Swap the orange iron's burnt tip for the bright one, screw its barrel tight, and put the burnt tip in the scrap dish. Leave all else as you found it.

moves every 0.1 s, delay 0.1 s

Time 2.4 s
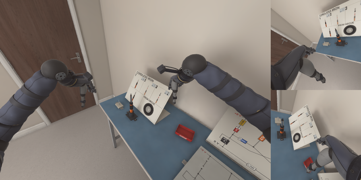C534 R549575364500600500512500599096t515488623i521606624m504606625r487607622l472604602e606560296 L440579362500600500487500401096t515512623i521394624m504394625r488393622l472396602e386576295 E507534

hold
B500500503
B500500510
B501500520
B501500531
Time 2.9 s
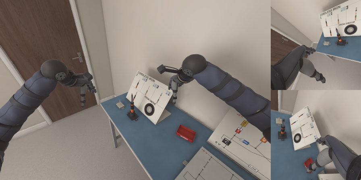C534 R549575364500600500512500599096t515488623i521606624m504606625r487607622l472604602e606560296 L440579362500600500487500401096t515512623i521394624m504394625r488393622l472396602e386576296 E507534

L498500500 B501500541
R497500500 B501500549
L498500499 B502500556
B502500563
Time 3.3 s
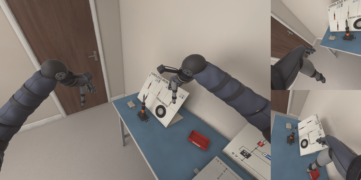C534 R548575364500600500512500599096t515488623i521606624m504606625r487607622l472604602e607560294 L440579362500600500487500401096t515512623i521394624m504394625r488393622l472396602e387576298 E507534

L499500499 B502500569
R499499500 B502500574
R499499500 B502500577
B502500579
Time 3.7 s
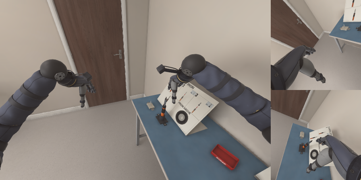C534 R548575364500600500512500599096t515488623i521606624m504606625r487607622l472604602e608560293 L440579362500600500487500401096t515512623i521394624m504394625r487393622l472396602e387576298 E507534

B503500580
B503500580
L500500500 B502500578
B502500575
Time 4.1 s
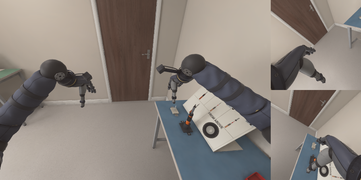C534 R548575364500600500512500599096t515488623i521606624m504606625r487607622l472604602e608560293 L440579362500600500487500401096t515512623i521394624m504394625r487393622l472396602e387576298 E507534

B502500571
B502500565
B502500558
B502500550
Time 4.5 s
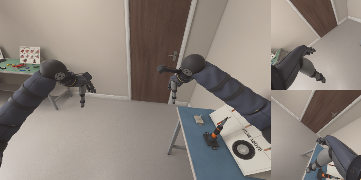C534 R548575364500600500512500599096t515488623i521606624m504606625r487607622l472604602e607560294 L440579362500600500487500401096t515512623i521394624m504394625r487393622l472396602e387576297 E507534

L502500500 B501500542
R502500499 B501500533
B501500524
L502499500 B501500514
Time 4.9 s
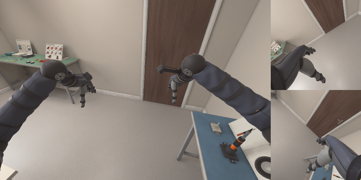C534 R549575364500600500512500599096t515488623i521606624m504606625r487607622l472604602e606560297 L440579362500600500487500401096t515512623i521394624m504394625r487393622l472396602e386576295 E507534

R502500500
B505500499
B513500497
B521500497
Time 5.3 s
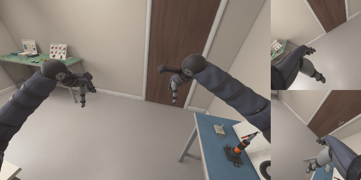C533 R549575364500600500512500599096t515488623i521606624m504606625r487607622l472604602e606560297 L440578362500600500487500401096t515512623i521394624m504394625r488393622l472396602e385576295 E507534

B527500498
B534500497
B541500496
B547500496
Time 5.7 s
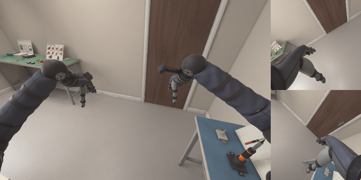C534 R549575364500600500512500599096t515488623i521606624m504606625r487607622l472604602e606560295 L440579362500600500487500401096t515512623i521394624m504394625r487393622l472396602e385576293 E507534

B552500496
B557500495
B561500494
B565499494
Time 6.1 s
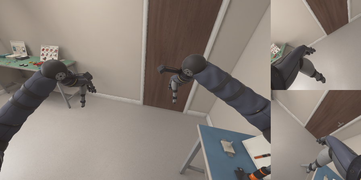C534 R549575364500600500512500599096t515488623i521606624m504606625r487607622l472604602e605560294 L440579362500600500487500401096t515512623i521394624m504394625r487393622l472396602e385576292 E507534

B567499493
B569500495
B570500496
B570500493
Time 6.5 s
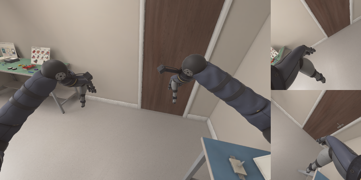C534 R549575364500600500512500599096t515488623i521606624m504606625r487607622l472604602e605560293 L440579362500600500487500401096t515512623i521394624m504394625r488393622l472396602e385576292 E507534

B569499492
B568499493
B566500495
B563500496
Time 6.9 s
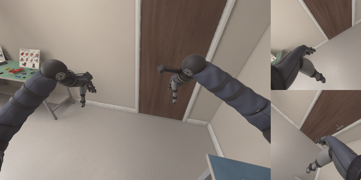C534 R549575364500600500512500599096t515488623i521606624m504606625r487607622l472604602e605560293 L440579362500600500487500401096t515512623i521394624m504394625r488393622l472396602e385576291 E507534

B559500495
B555500495
B550500495
B544500495
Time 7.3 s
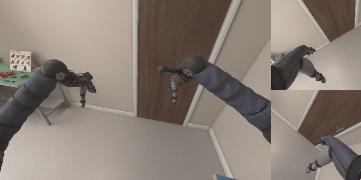C534 R549575364500600500512500599096t515488623i521606624m504606625r487607622l472604602e605560293 L440579362500600500487500401096t515512623i521394624m504394625r487393622l472396602e385576292 E507534

B537500496
B531500497
B524500498
B517500499
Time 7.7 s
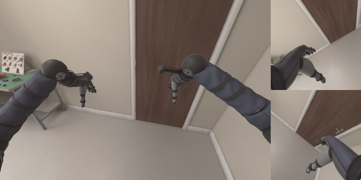C534 R549575364500600500512500599096t515488623i521606624m504606625r487607622l472604602e605560295 L440579362500600500487500401096t515512623i521394624m504394625r488393622l472396602e385576293 E507534

B509500499
B503500498
B500500495
B499500488
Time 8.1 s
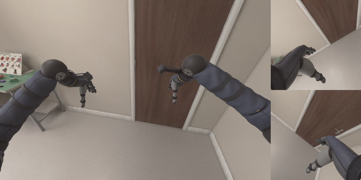C534 R549575364500600500512500599096t515488623i521606624m504606625r487607622l472604602e606560296 L440579362500600500487500401096t515512623i521394624m504394625r487393622l472396602e385576295 E507534

B499500481
B500500474
R502501500 L502500501 B500500468
B500500461
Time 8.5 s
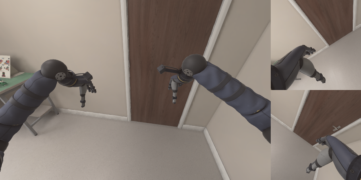C534 R549575364500600500512500599096t515488623i521606624m504606625r487607622l472604602e606560296 L440579362500600500487500401096t515512623i521394624m504394625r487393622l472396602e386576295 E507534

B500500455
R501499499 L501499499 B500500450
B500500445
L502500501 B500500440
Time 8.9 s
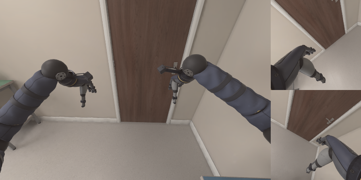C534 R549575364500600500512500599096t515488623i521606624m504606625r487607622l472604602e605560298 L440579362500600500487500401096t515512623i521394624m504394625r487393622l472396602e384576293 E507534

B500500435
R501500499 B500500431
B500500427
B500500424
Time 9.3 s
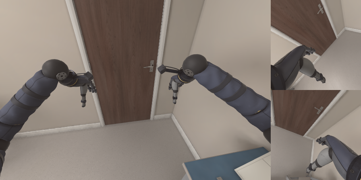C534 R549575364500600500512500599096t515488623i521606624m504606625r487607622l472604602e604560299 L441579362500600500487500401096t515512623i521394624m504394625r487393622l472396602e384576293 E507534

B500500421
B500500419
B500500418
B500500417
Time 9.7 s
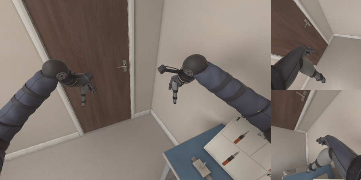C534 R549575364500600500512500599096t515488623i521606624m504606625r487607622l472604602e606560296 L441579362500600500487500401096t515512623i521394624m504394625r487393622l472396602e386576296 E507534

R501499499 B500500415
B500500415
B500500416
B500500417
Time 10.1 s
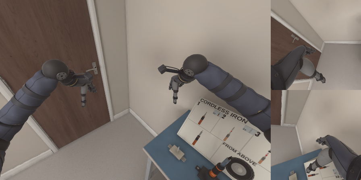C534 R549575364500600500512500599096t515488623i521606624m504606625r487607622l472604602e604560299 L441579362500600500487500401096t515512623i521394624m504394625r487393622l472396602e384576292 E507534

B500500419
B500500421
B500500424
R499500500 B500500427
